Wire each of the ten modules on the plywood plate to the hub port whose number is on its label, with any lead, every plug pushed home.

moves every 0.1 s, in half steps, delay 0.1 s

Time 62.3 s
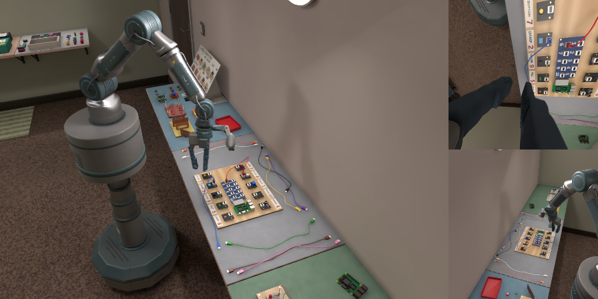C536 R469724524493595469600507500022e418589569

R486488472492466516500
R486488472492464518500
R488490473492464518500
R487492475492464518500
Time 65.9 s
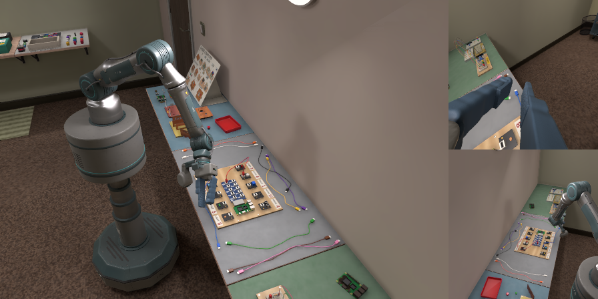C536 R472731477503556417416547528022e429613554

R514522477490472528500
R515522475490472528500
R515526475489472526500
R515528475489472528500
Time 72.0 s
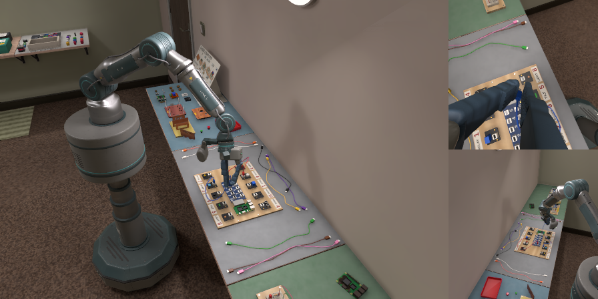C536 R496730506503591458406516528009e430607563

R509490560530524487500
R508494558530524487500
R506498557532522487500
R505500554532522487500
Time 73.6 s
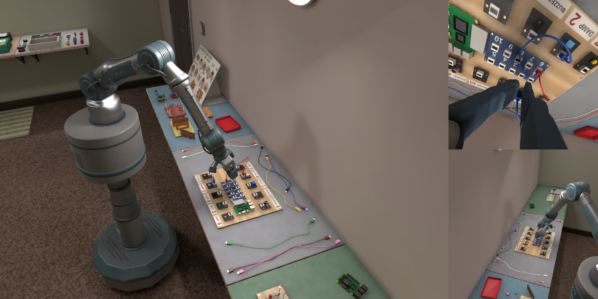C536 R501748542531592525445495584009e429613555

R497524503508504496500
R497512501
R497502501
hold
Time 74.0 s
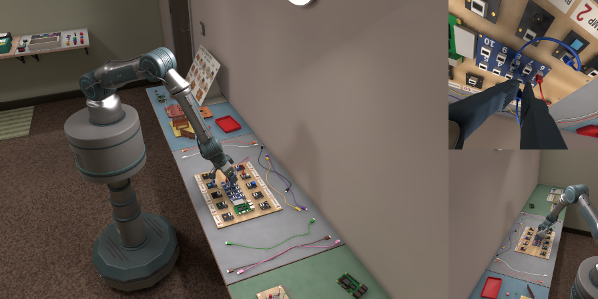C536 R501754542533590528447493585009e431618553

hold
hold
R498508499500502500500
R498518499501504498500
R496522501
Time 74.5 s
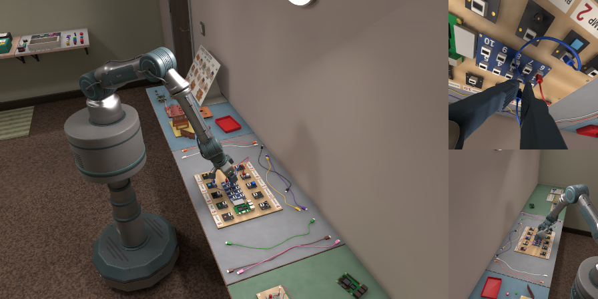C536 R501754542533590528447493585009e431619553

R496516501
R497510501
R498508499500500500500
hold
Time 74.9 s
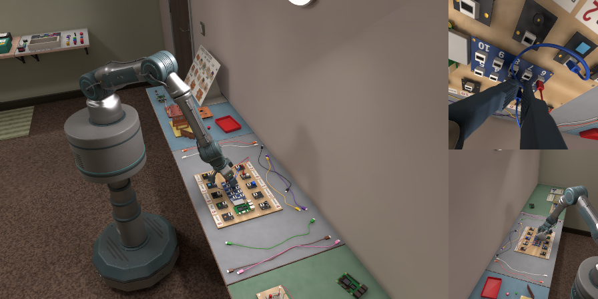C536 R501758542534590528449493585009e432622552

R496502499
R497502501
R499504504500500500495
R499506504
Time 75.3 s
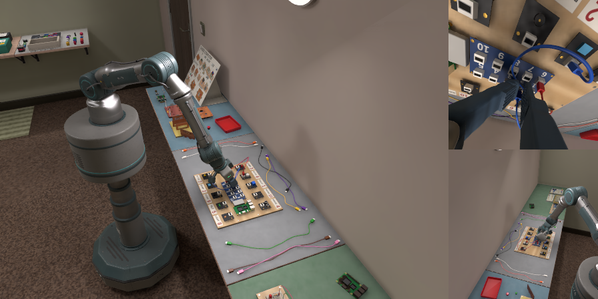C536 R501759542534590528449493585009e432623552

R499512502
R501516503506500502500
R502520501509500505500
R500520500
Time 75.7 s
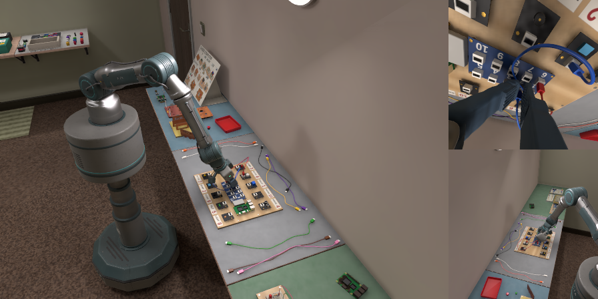C536 R501760543534589529448492585008e432624551

R500522500
hold
hold
hold
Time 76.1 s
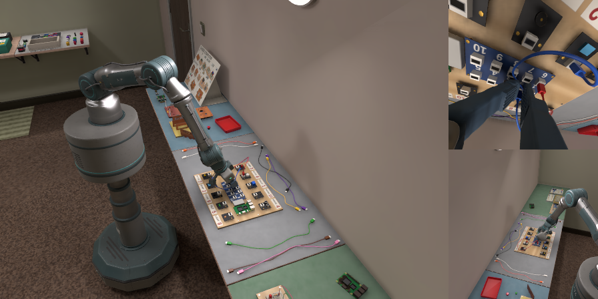C536 R501760543533589533448488585008e433626550

hold
R502522501
R502526501
R502530501
R502534501
hold
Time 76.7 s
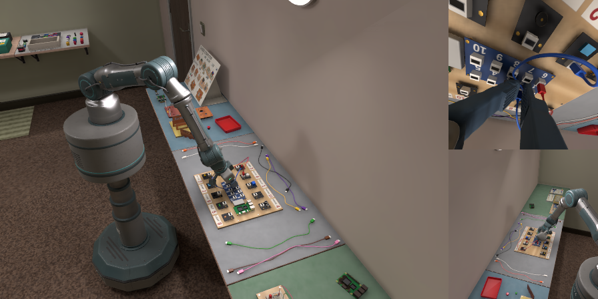C536 R501760543533588533448488585008e433627550

hold
R500518500
R498502499497502503510
R497498501497502503508
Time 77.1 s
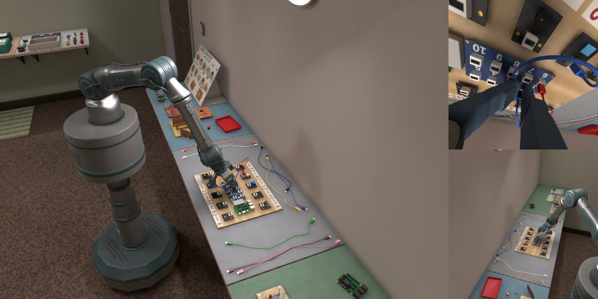C536 R501760543533588533448488585008e433627550

hold
hold
R497498501
R494492500500500500500
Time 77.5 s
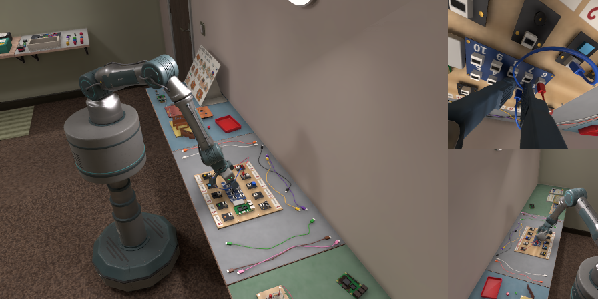C536 R501760543532589532449488585016e432625551

R490482499
R484466497
R480448496498500499496
R484438497494504506500
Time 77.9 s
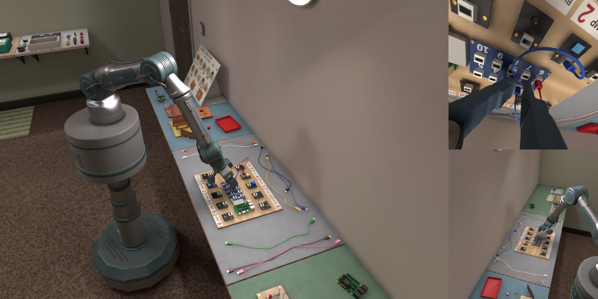C536 R499756542532589532449488585016e431622551

R496432499489506515500
R507430504482508521500
R511436506482510523500
R512456508479510525500
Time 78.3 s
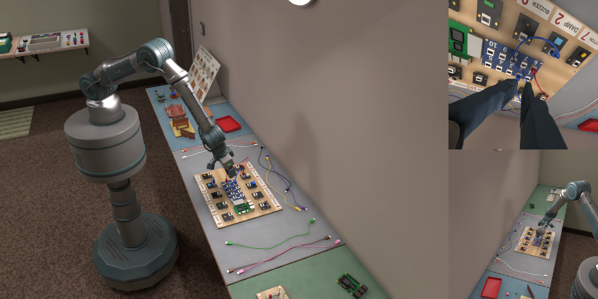C536 R499743542524594522454491588012e429611556

R513482506479510525500
R511512506480510523500
R509532505482510521500
R505544504485508518500
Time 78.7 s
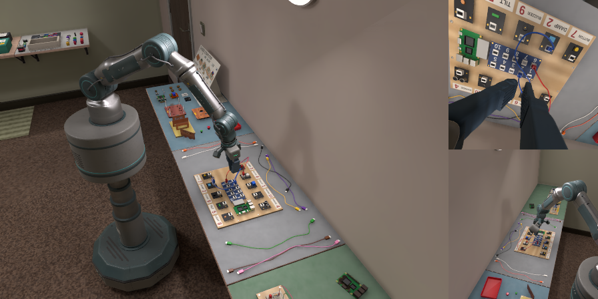C536 R502741543510599508461497592012e432609565

R503542503489506513500
R499532502493504508500
R497520501494504504500
R496510501497502503500
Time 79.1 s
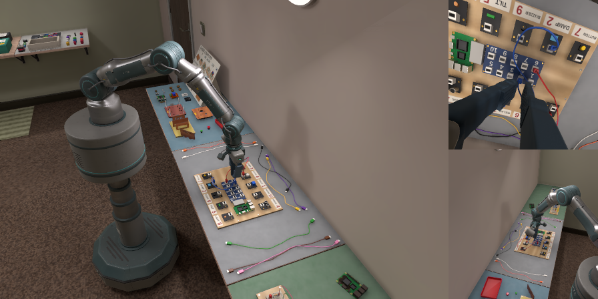C536 R503749544501600501465499594012e438618568

hold
hold
R499504497
R499510496
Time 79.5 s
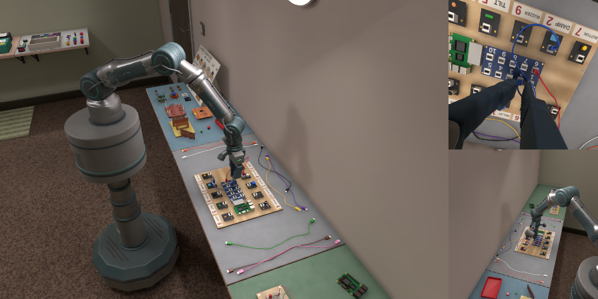C536 R503750544500600500466500594012e438619568

R499514496
R499512496
R499506496
R500502494
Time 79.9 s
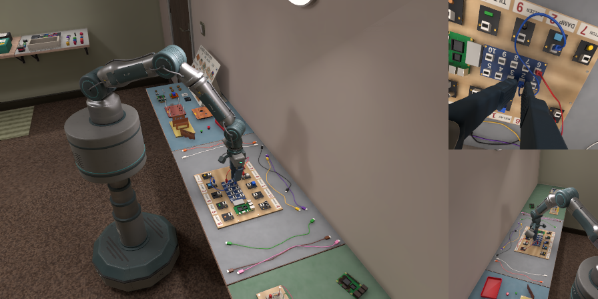C536 R503753543500600500466500594012e439622567

R499502496
R499506497
R496510501
R496512501
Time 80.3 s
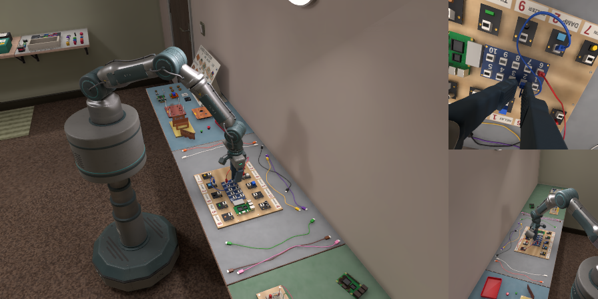C536 R504755542500600500466500594012e440623567

R496514501
R498520499
R498528499
R499532497
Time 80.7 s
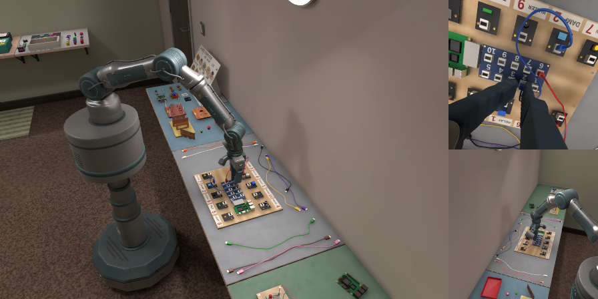C536 R503756543500600500466500594012e440624567

R499534496
hold
R499536496
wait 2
R499520497
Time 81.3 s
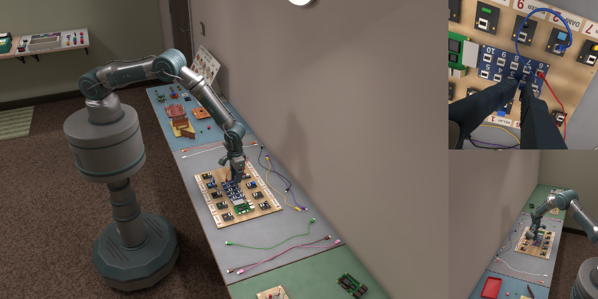C536 R503756543500600500466500594012e441626566

R498506499
R497496501
R497486501
R494478504
